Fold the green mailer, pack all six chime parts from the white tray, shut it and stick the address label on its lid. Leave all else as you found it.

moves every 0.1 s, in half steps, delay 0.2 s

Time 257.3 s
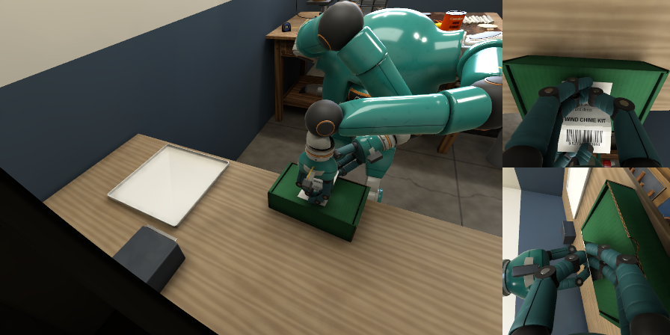C543 R541615367410540480535591524000t500493645i512507646m488510646e545538397 L530624352500600500415500552000t500498641i512501643m488502643e605564351

Rm500514500 Lt500479485
Ri500510500m500514500
Ri500506500m500512500
R500500500m500505500
R505494511m500497500
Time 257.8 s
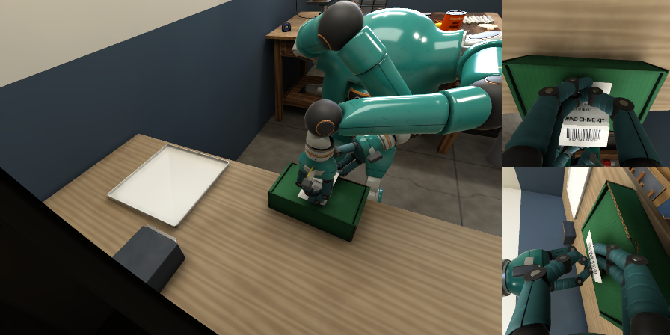C543 R541615368410540480535591524024t500480645i512519646m488523646e545538397 L530624352500600500415500552000t500498641i512501643m488502643e605564351

R512490521i500501501m500494501
R515488525m500494501e523480509
R515486527i500499500m500493499e531468514
R509480533m500492498e519468515
R494476537i500498499m500494498e497468515
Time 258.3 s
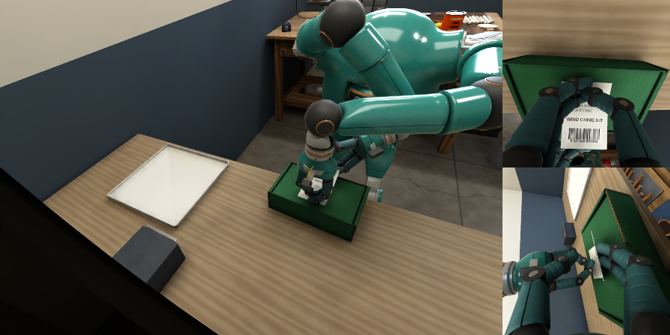C543 R543613372410540480535591524027t500479645i512522647m488524648e549533399 L530624352500600500415500552000t500498641i512501643m488503643e605564351

R469468542m500495499 Lm500515491
R455464544i500499500
R468476529m500499500
R489492509
Rm500501500
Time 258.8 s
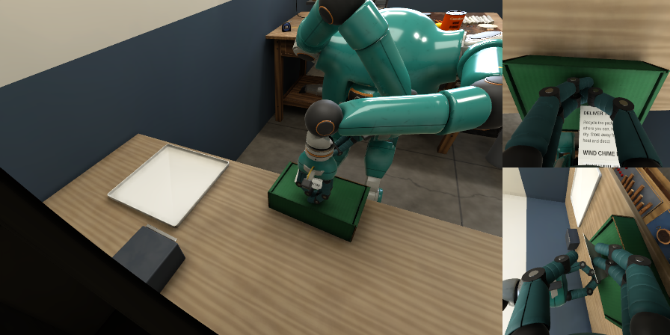C543 R538606383411540480535590524022t500479645i512520646m488517646e543524404 L530624352500600500415500552000t500498641i512502642m488504642e605564351

Rm500502500
R498500499
Rm500503500
hold
R497500498
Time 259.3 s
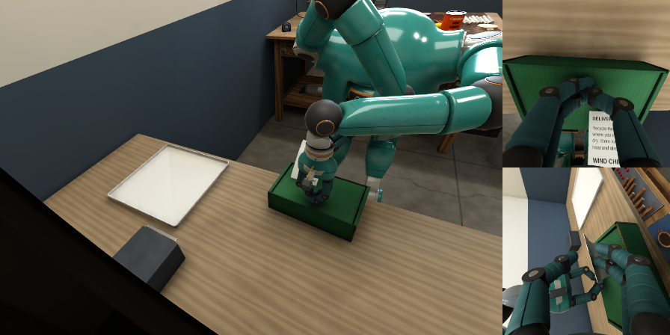C543 R537605383411540480535590524023t500479645i512520646m488518646e543523404 L530624352500600500415500552000t500498641i512502642m488504642e605564351

hold
R498502499
Rm500501501
hold
Rm500500501
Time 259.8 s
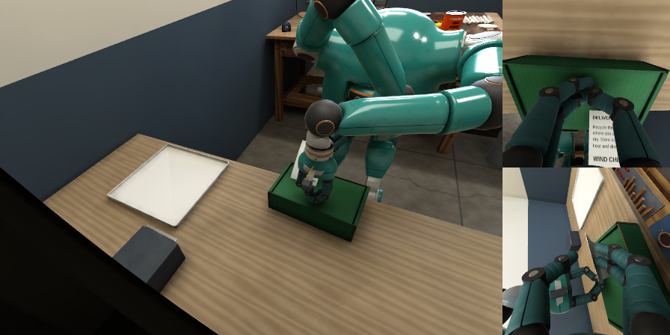C543 R537605383411540480535590524024t500479645i512520646m488520646e543523404 L530624352500600500415500552000t500498641i512502642m488504642e605564351

hold
hold
hold
L499488497
R499500497m500499499 L496468495
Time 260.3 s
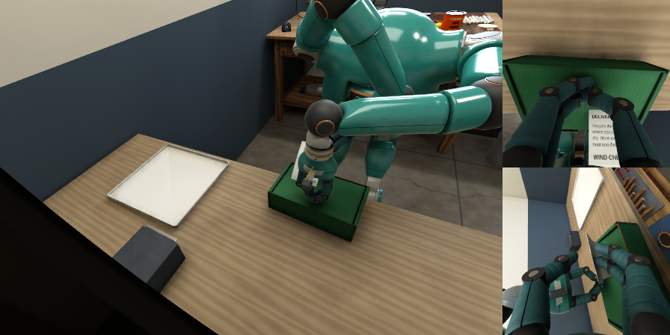C543 R537605383411540480535590524024t500479645i512520646m488521647e543524404 L530624352500600500415500552000t500498641i512502642m488504642e605564351

R502494490500502500500 L494454491
R505488479 L494452488
R502492465 L489456480
R500498454 L484462477
R501500450500502500500 L490480486
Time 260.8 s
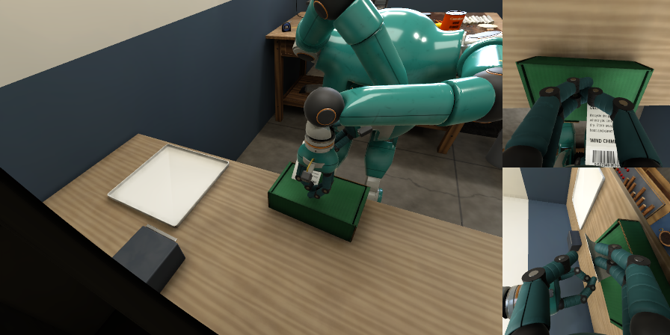C543 R537604381410540481535590524023t500479645i512520646m488520646e543523404 L529616350500600500415500552000t500498641i512502643m488504642e604560352

R502500448
R502500448 Lt500484489i500512493m500512494
R501502452500500500500 L500500500t500490493i500508496m500507497
R501508467 Lt500495497i500503499m500502500
R503514482 Lt500501500i500498501m500497502
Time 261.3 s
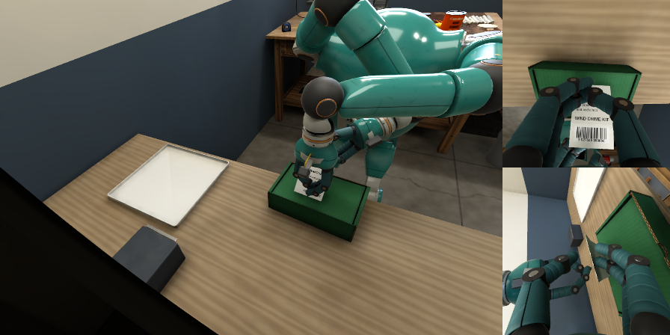C543 R538603366410540482536590524023t500479645i512520646m488520646e544528401 L527610347501600500415500552000t500498641i512501643m488504642e601557354

R506520499 Lt500506502i500494503m500493503
R509524511m500501500 Lt500506502
R510524517m500501501 L504506505i500495502
R509524518 L506510509t500506502i500495502
R510526517 L508510510m500494503
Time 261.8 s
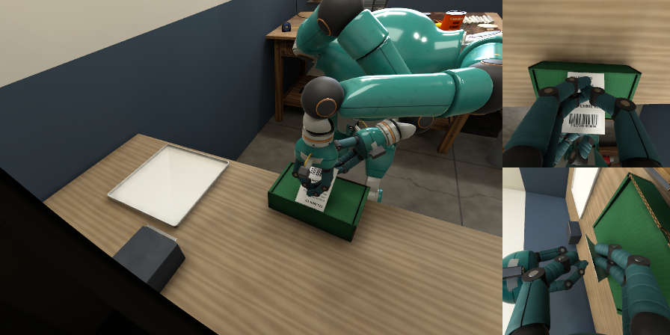C543 R539608363410540482535590524023t500479645i512520646m488520646e545531399 L527610347500600500415500552000t500501642i512499645m488501644e601557354

R510528514 L506510512i500494502
R508528513 L506510512t500506502m500493503
R506526512 L506510512t500507501
R504516508 L505506506i500494502
Rm500499499 Lm500492503
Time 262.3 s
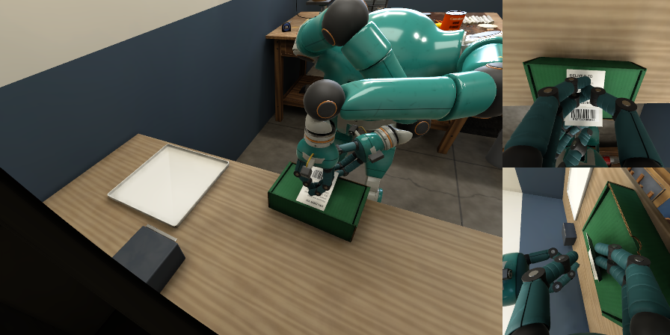C543 R541615368410540482535590524024t500479645i512520646m488521647e548536397 L529613350500600500415500552000t500501641i512498645m488501645e603558352

L500500500t500507502
hold
hold
Lt500506502i500501500m500491504
R502500501
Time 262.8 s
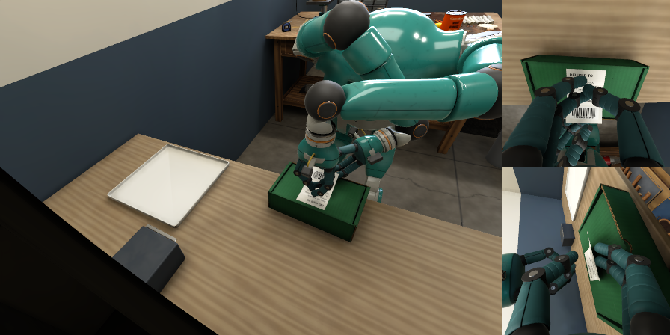C543 R542617369410540482536590524023t500479645i512520646m488520646e549537397 L529614351500600500415500552000t500503640i512493647m488502644e604559352

Lt500506502i500502500
Lt500512504m500488505
R503500499 Lt500511503
Lm500497501
Lt500504501i500501500m500501500
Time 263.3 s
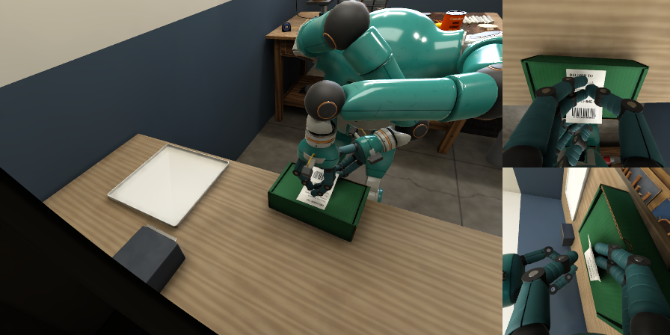C543 R542617369410540482536590524023t500479645i512520646m488520646e549537397 L529614351500600500415500552000t500509642i512494647m488494647e604559352

Lt500502501m500502499
Lt500506501i500499500m500502499
Lt500495498i500507497m500509496
Lt500482491i500516492m500518491
Lt500470483i500524486m500525485
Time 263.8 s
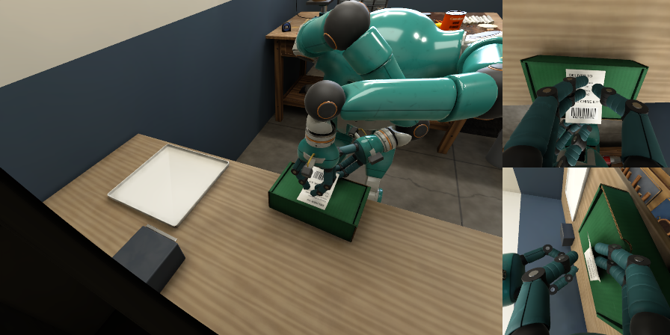C543 R542617369410540482536590524023t500479645i512520646m488520646e549538397 L529614351500600500415500552008t500519644i512495647m488493648e604559352

Lt500476486
L500502500t500485492i500512493m500512493
R500500500 L502514504t500493497i500506497m500506497
Rm500500501 L504528508t500499500i500502499m500502499
L505532506t500505502i500497501m500497501
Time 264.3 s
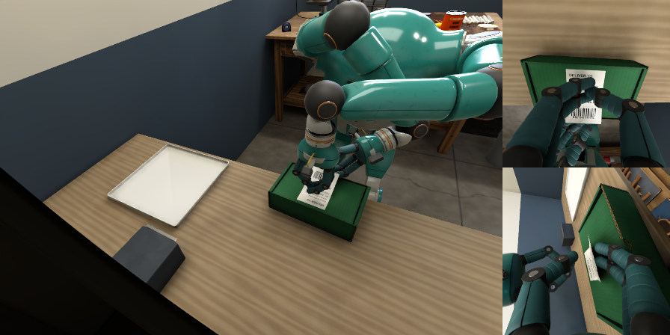C543 R542617369410540482536590524023t500479645i512520646m488520646e549538397 L529614351500600500415500552000t500506639i512504642m488504642e604559352

R498502499 L504528505t500510503i500493503m500493503
R498502499 L502526504t500510503
R498502499 L499522502t500508503
L500520500t500494498i500505498m500505498
Rm500500499 L500520500t500480491i500515492m500515492
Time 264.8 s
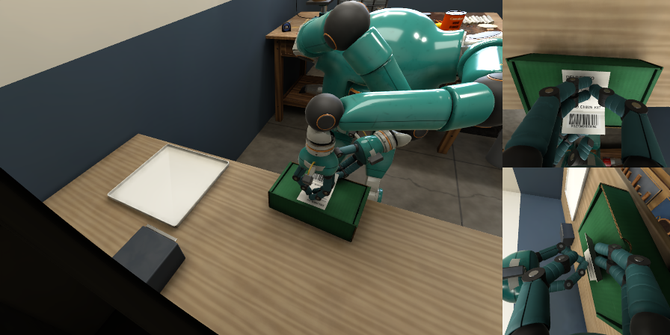C543 R542617368410540482536590524023t500479645i512520646m488520647e549538397 L530622353501600500415500552000t500515642i512499645m488498645e605563351

L500520500t500471484i500521487m500521487
L499516502t500478488i500517490m500517490
hold
hold
hold
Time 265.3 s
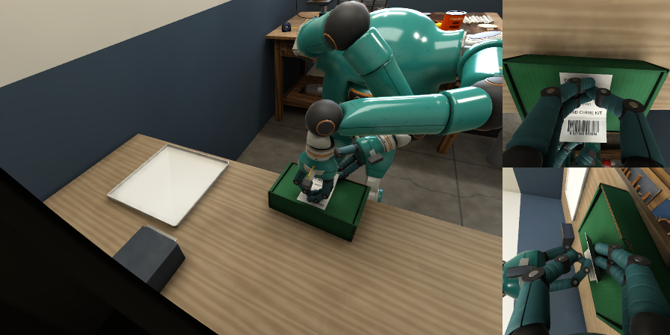C543 R542617369410540482536590524023t500479645i512520646m488520646e549538397 L530624353500600500415500552000t500507639i512504641m488504641e605564350

R504500505 Lt500482490
R508498513
R509498516
R508498513
R504498508e512494504
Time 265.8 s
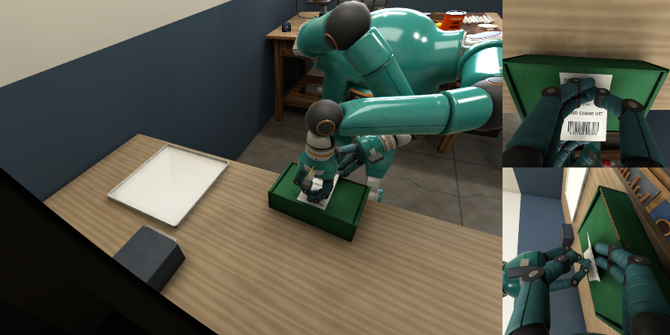C543 R543617370410540482536590523024t500479645i512520646m488520646e549537397 L530624353500600500415500552000t500506640i512504642m488504642e605564350

Re508494503
hold
hold
hold
hold
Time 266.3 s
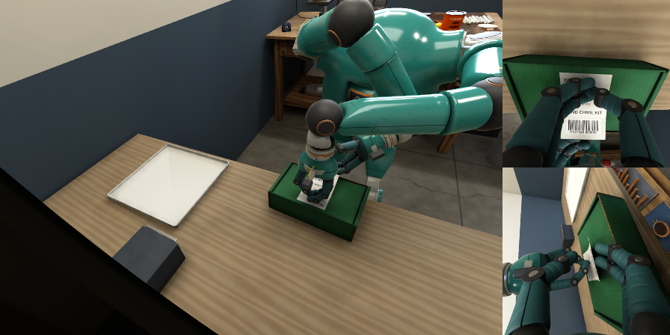C543 R544617372410540482536590524023t500479645i512520646m488520646e551536397 L530624353500600500415500552000t500506640i512504642m488504642e605564350

R498502499
hold
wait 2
R504500508
R509500518
R510498524
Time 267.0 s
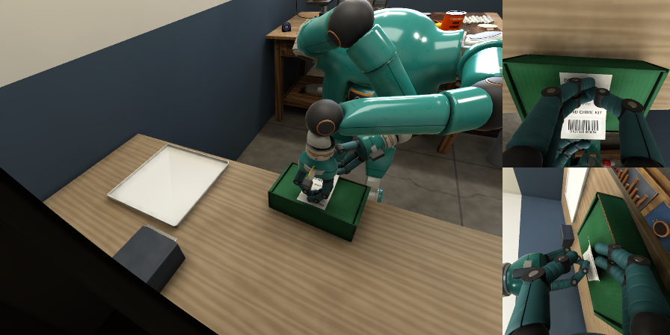C543 R544617372410540482536590524023t500479645i512520646m488520646e551537397 L530624353500600500415500552000t500506640i512504642m488504642e605564350

R509498526
R501494527
R492490529
R492492519500502500500
hold
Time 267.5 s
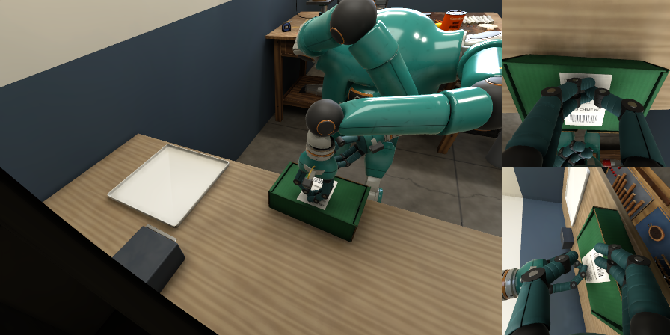C543 R546616379410540482536590524023t500479645i512520646m488520646e552535398 L530624353500600500415500552000t500506640i512504642m488504642e605564350

hold
hold
R468490524510490490500 L506496512
R437478549520482478500 L515484525
R426472558523480474500 L518486534500500500500t500481490
R427474556525478474500 L521500536
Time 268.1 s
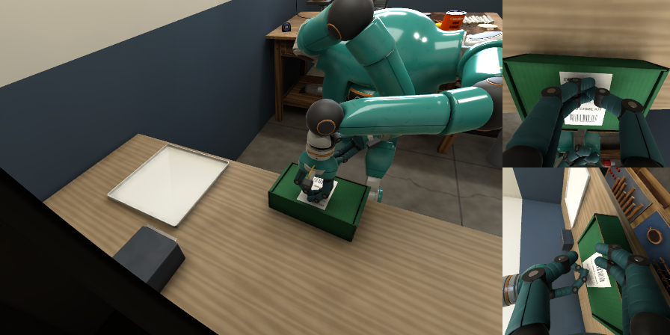C543 R543615383412543481538589527023t500479645i512520646m488520646e547531399 L531624354500600500415500552000t500506640i512504642m488504642e606564350

R425476548529478472500 L516518523t500481489m500516491
R423478537533478470500e350458610 L508526510
R425482521533476467500e360470632 L502518504t500481488i500516490m500516490
R428484509529472464500e364498644
R426486502529470464500
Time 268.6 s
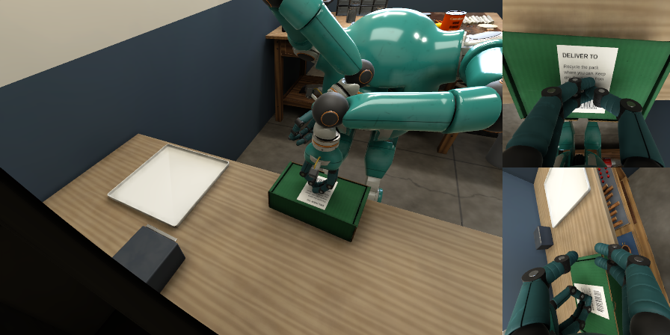C543 R523608396431570479549566557023t500479645i512520646m488520646e509516420 L535624360499600500415500552000t500506640i512504642m488504643e609564348

R422488500531466463500e384562646
R432488499526470467500e413572615 L501506506
R460494501514484483500 L505490511i500515491
R488498499 L510478517
L519482528
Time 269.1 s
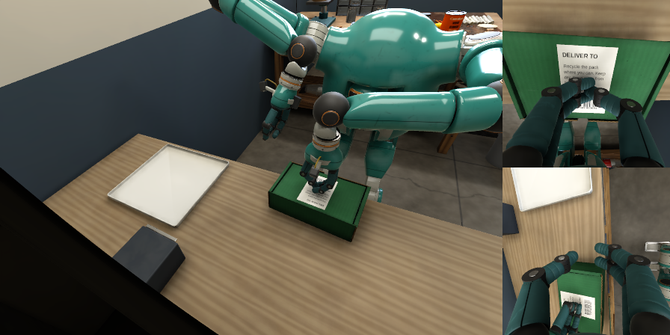C543 R503604398464592487546530584023t500479645i512520646m488520646e477526458 L535624361499600500415500552000t500505640i512504642m488504643e609564348

L522498535
L516510526
L510518514
L504522508
L502520504t500482489i500515491m500515491
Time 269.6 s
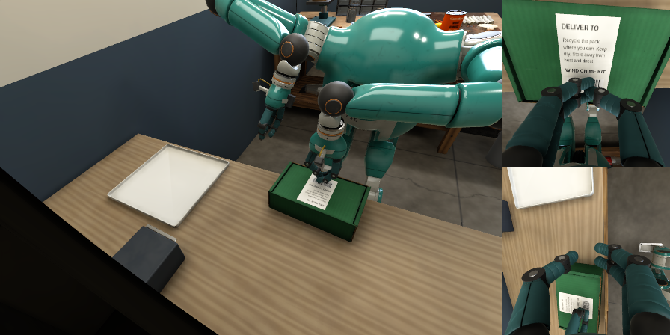C543 R502604398465593488544528585023t500479645i512520646m488520646e476527460 L539622368500600500415500552000t500505640i512504643m488504643e612562347

L501512503t500488493i500510495m500510494
Lt500483489i500514492m500514491
Lt500481488i500515491m500516490
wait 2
L500492500
L495476494
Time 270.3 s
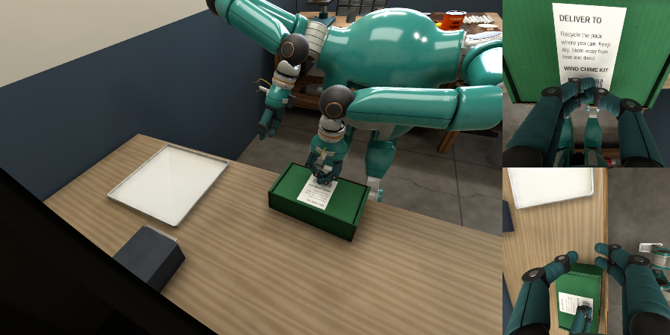C543 R502604398465593488544528585023t500479645i512520646m488520646e476527460 L540625368499600500415500552000t500505640i512504642m488504643e612564347

L481478472
L471494453
L477512462
L490522483
L499522494
